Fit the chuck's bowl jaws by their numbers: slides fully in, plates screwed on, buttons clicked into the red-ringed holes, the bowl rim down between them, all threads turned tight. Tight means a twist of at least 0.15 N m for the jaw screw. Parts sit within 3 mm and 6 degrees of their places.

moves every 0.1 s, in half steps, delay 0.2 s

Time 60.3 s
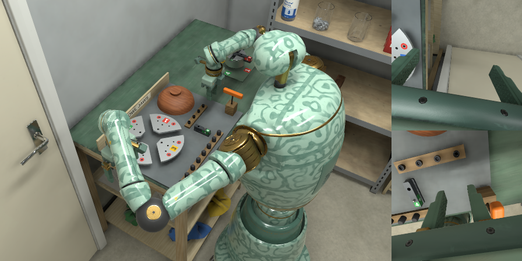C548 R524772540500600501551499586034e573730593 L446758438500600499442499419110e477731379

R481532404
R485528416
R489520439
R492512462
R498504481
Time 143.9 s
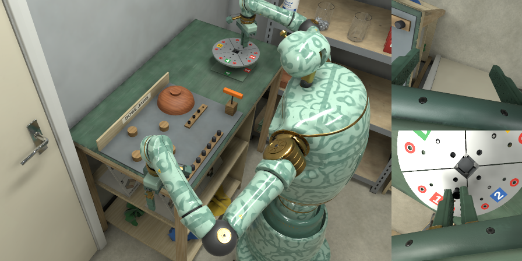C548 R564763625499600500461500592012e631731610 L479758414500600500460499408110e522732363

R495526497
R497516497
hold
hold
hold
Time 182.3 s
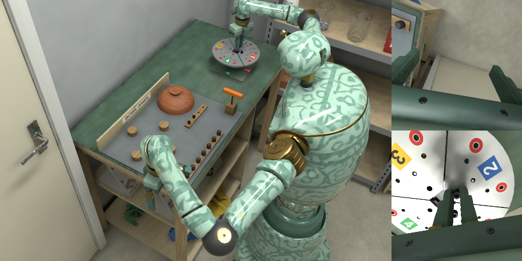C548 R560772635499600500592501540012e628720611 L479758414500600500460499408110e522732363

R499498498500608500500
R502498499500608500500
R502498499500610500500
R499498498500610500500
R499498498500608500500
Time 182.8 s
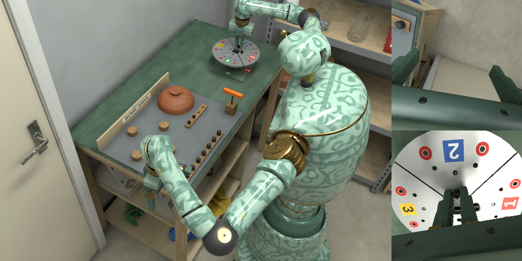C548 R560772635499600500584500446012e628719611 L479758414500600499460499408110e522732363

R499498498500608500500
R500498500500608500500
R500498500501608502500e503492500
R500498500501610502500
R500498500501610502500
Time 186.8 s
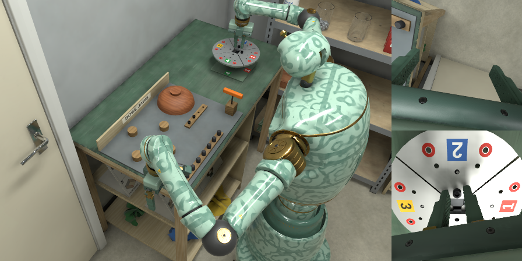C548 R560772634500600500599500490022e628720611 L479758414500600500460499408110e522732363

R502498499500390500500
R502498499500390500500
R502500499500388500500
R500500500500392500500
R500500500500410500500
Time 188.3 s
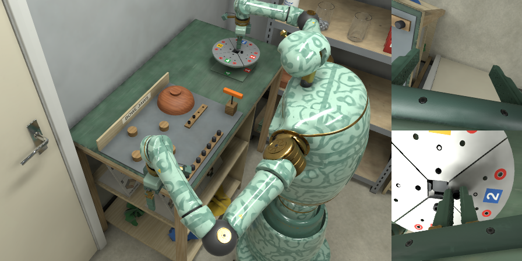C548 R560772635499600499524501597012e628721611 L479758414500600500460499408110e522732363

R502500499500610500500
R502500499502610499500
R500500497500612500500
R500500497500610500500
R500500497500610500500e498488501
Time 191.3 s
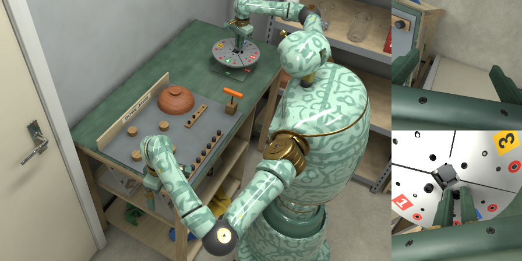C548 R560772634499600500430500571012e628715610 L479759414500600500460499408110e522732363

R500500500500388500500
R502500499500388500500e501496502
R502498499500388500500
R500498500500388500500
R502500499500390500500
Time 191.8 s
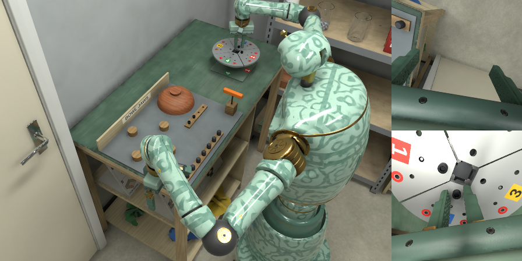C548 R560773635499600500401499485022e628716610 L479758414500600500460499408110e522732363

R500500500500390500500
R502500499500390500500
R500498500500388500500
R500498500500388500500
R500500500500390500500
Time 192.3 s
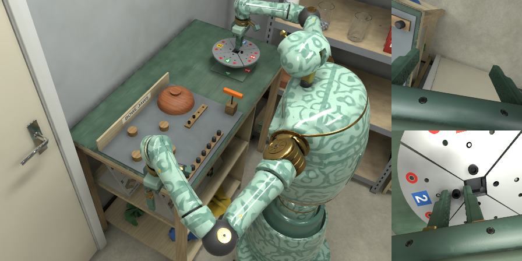C548 R560772634499600499459499409022e628717611 L479758414500600500460499408110e522732363

R502500499501390502500
R502498499501390502500e503498500
R502498499500388500500
R500498500500388500500
R500500500500390500500
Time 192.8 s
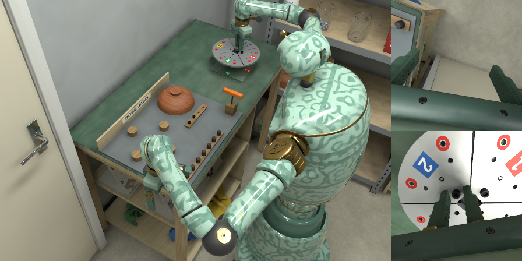C548 R560772634499600500554500416022e629719611 L479758414500600499460499408110e522732363

R500500500501390502500
R502500499500390500500
R502500499502390499500
R500498500500390500500
R500498500500388500500e500500500
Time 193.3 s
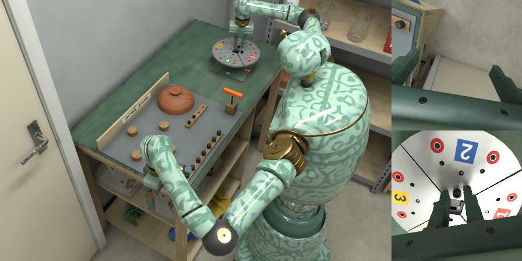C548 R560772634499600500600501499022e628720611 L479758414500600500460499408110e522732363

R500500500500388500500
R502500499500390500500
R502500499500394500500
R500498500500410500500
R500498500500430500500
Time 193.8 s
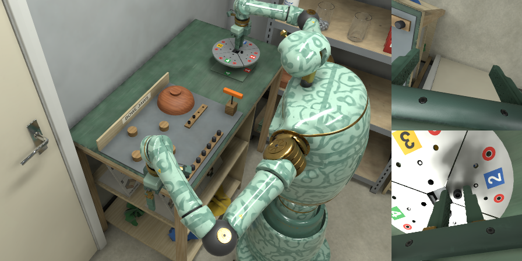C548 R560772634500600500555500583022e628721611 L479758414500600500460499408110e522732363

R500498500498460501500
hold
hold
R502500499
R502500499500504500478
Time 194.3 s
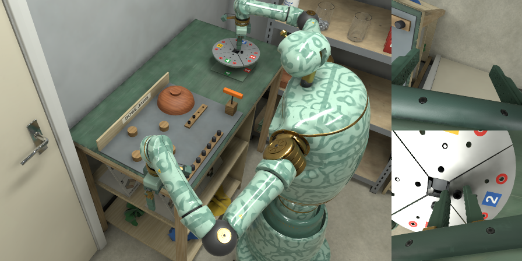C548 R560772635499600499506501600022e628721611 L479758414500600500460499408110e522732363

R502500499500524500500
R502500499500550500500
R502500499500580500500e503490500
R502500499500600500500
R500500500500608500500
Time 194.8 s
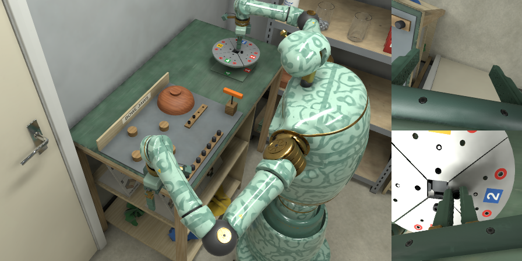C548 R560772635499600499524501597012e628721611 L479758414500600500460499408110e522732363

R500500500502610499500
R502500499502610499500
R502498499500610500500
R500498497500610500500
R500498497500612500500
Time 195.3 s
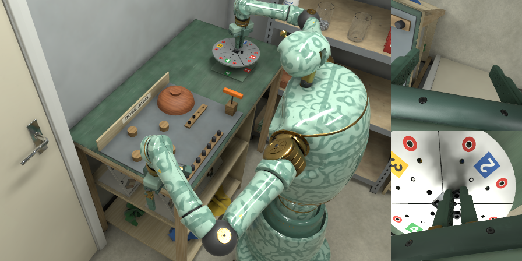C548 R560772635499600500592500538012e628720611 L479758414500600499460499408110e522732363

R500498497500612500500
R499498498498610501500e500490500
R499498498498610501500
R499498498500610500500
R499498498500612500500
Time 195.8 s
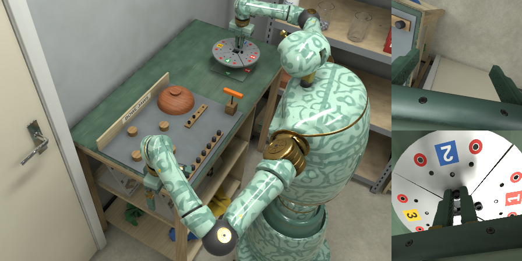C548 R560773635500600500582500443012e628719611 L479758414500600499460499408110e522732363

R499498498501612502500
R499498498501610502500
R499498498500610503500
R499498498498610501500e498490501
R500498500500610500500
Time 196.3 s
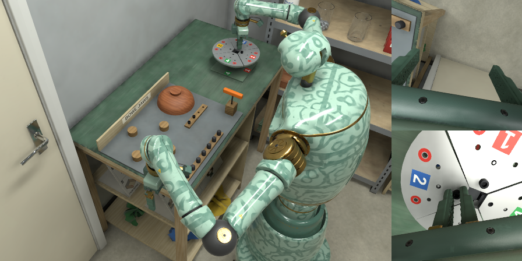C548 R560773635500600500497500400012e628718611 L479758414500600500460499408110e522732363

R500498500500612500500
R500498500501612502500
R500498500501610502500
R500498500501610502500
R500498500500612500500
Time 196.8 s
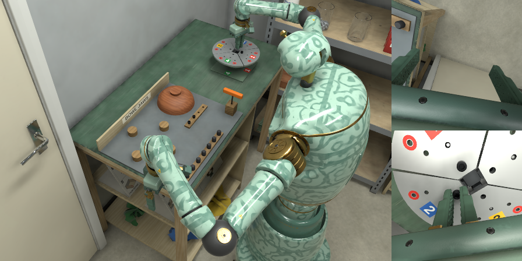C548 R560773634500600500410499456012e628717611 L479758414500600500460499408110e522732363

R500498500500612500500e498490501
R500498500500610500500
R500498500501606502500
R500498500501590502500
R500498500500566500510
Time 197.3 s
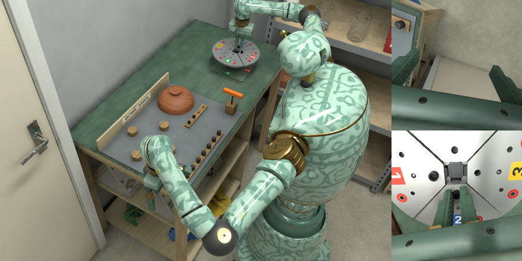C548 R560773634500600500410500543012e628715610 L479758414500600500460499408110e522732363

R503498500500516500500
R502498499500464500500
R502500499500422500500
R500500500500400500500
R500500500500392500500e503498500
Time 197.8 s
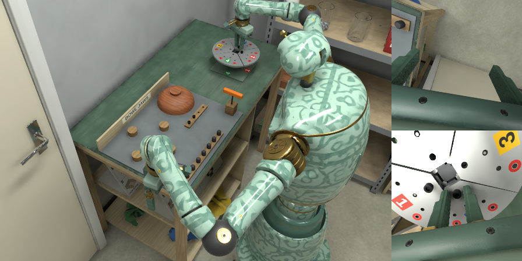C548 R560772634500600500429500571022e628715610 L479758414500600500460499408110e522732363

R500500500500390500500
R500498500500390500500
R503500500500390500500
R503500500500390500500
R502500499500388500500
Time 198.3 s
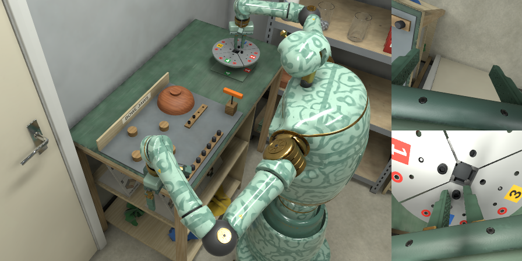C548 R560773634500600500401500485022e628716610 L479758414500600500460499408110e522732363

R499498498500388500500
R500498500500390500500
R500500500500390500500
R502500499500390500500e498498501
R502500499500388500500
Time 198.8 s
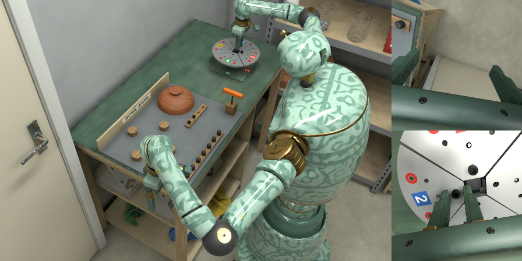C548 R560773634499600500459500409022e628718611 L479759414500600500460499408110e522732363

R500498500500388500500
R500500500500390500500
R500498500500390500500
R502498499500390500500
R502498499501390502500
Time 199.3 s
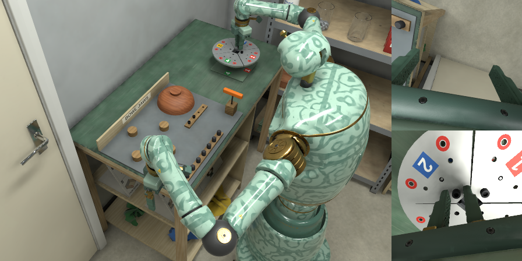C548 R560773634499600499554500416022e628719611 L479758414500600500460499408110e522732363

R502500499501388502500
R500500500500388500500e500498500
R500500500500390500500
R500498500500390500500
R503500500500390500500
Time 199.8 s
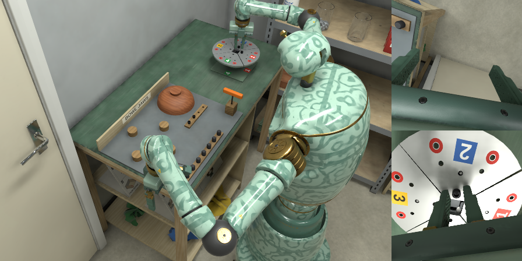C548 R560773634499600500600501500022e628720611 L479758414500600499460499408110e522732363

R500498500500390500500
R500500500500390500500
R502500499500392500500
R502498499501408502500
R500498500501430502500
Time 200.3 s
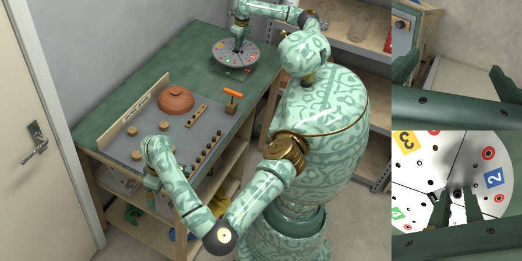C548 R560773635500600500547501588022e628721611 L479759414500600500460499408110e522732363

R500500500500462500500
R500500500500486500500
hold
hold
R502498499500526500479e498490501
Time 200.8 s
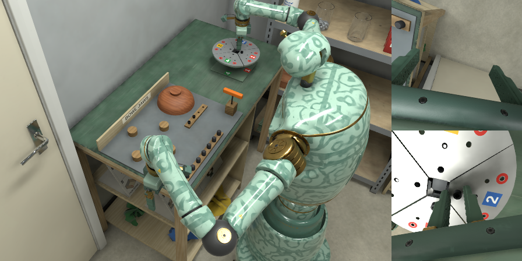C548 R560773635499600500507500600022e628722611 L479758414500600500460499408110e522732363

R502498499500552500500
R500498500500580500500
R502498499500598500500
R502498499500608500500
R502498499500612500500
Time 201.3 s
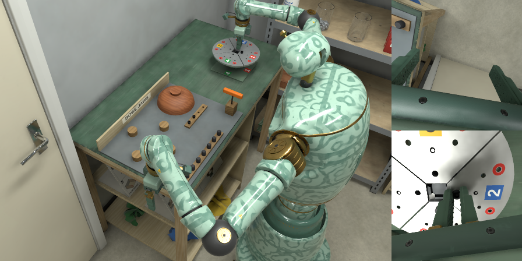C548 R560773635499600500547500588012e628720611 L479758414500600499460499408110e522732363

R500498500500612500500
R499498498500610500500
R500498497500610500500
R500498497500610500500e504490499
R500498497500612500500
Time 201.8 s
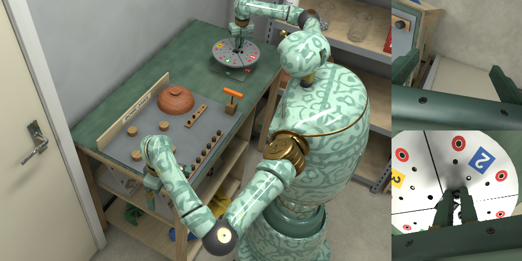C548 R560773635499600500598501519012e628720611 L479758414500600499460499408110e522732363

R500498497500612500500
R499498498500610500500
R499498498500610500500
R499498498500610500500
R499498498501610502500
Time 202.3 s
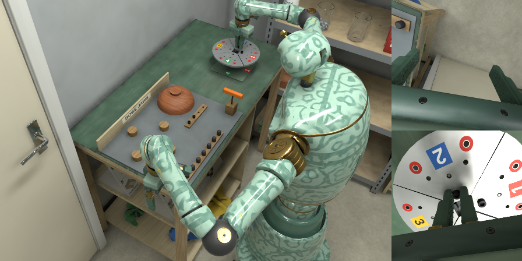C548 R560773635500600500569500428012e628719611 L479758414500600499460499408110e522732363

R499496498501612502500
R499496498500612503500e503492500
R500496500498610501500
R500496500500610500500
R500496500500610500500
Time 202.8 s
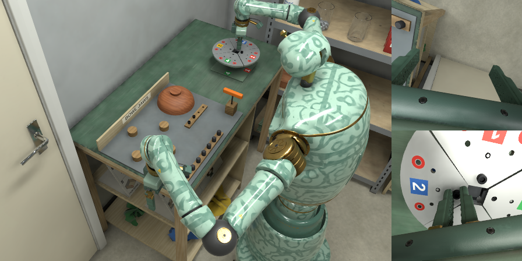C548 R560773635499600500468500405012e628717611 L479758414500600499460499408110e522732363

R500496500501610502500
R500496500501612502500
R500498500502612499500e500490500
R500496500502610499500
R500496500500610500500
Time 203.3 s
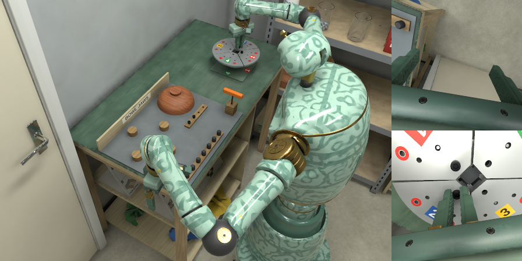C548 R560773634499600499406499465012e628717611 L479758414500600499460499408110e522732363

R500496500501612502500
R500496500501608502500
R500496500501590502500
R502496499500568500500
R502496499500540500500
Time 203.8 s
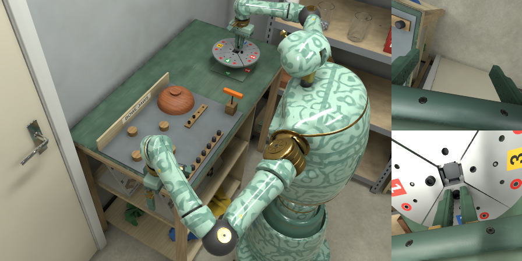C548 R560773634499600500419500559012e628716610 L479758414500600499460499408110e522732363

hold
hold
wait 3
R503494500
hold
hold
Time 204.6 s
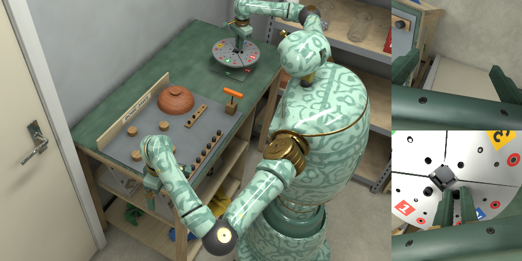C548 R560773635500600499442500582012e628715610 L479759414500600499460499408110e522732363

R502494499501500502510
hold
hold
hold
R502492499
R500480497500496500500e499488498 Le498500501
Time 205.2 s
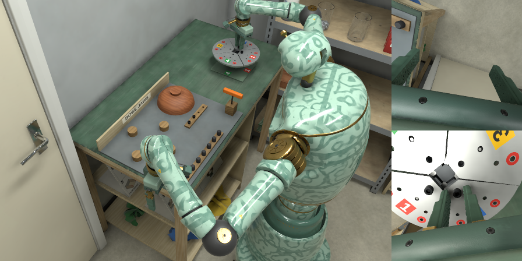C548 R560772634499600500443499582022e629715610 L479758414500600500460499408110e522732363

R492470481500476500500
R476466455500444500500
R461470431500416497500
R454480416500400497500
R452488410500394500500
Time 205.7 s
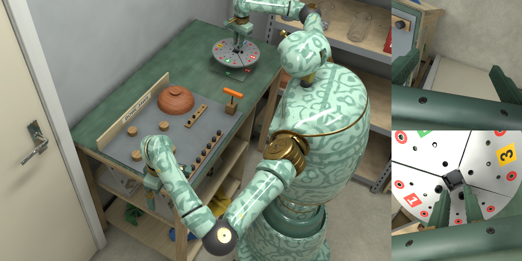C548 R556766626499600500418499557022e626712610 L479758414500600499460499408110e522732363

R451494408498392501500
R451498408499392498503
R451500408499392498500e445486496
R449498407500392500500
R452498407498392501500
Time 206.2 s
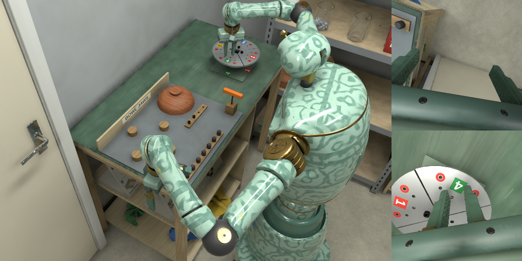C548 R544764605500600500404500473025e618711610 L479758414500600499460499408110e522732363

R452500407499392498500
R451502408499392498500
R449504410500392500500
R452510410498392501500
R453516412497392500500
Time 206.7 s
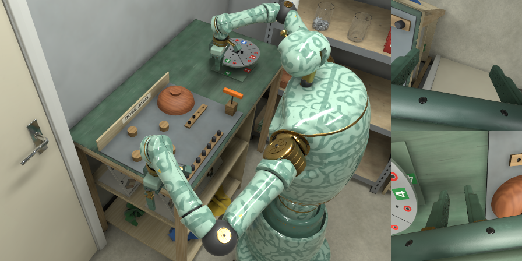C548 R530765579500600501477501403025e597710606 L479759414500600499460499408110e522732363

R453522412499392498500
R453528414500390500500
R455534413498390501500
R454538416498392501500
R454540416500392500500
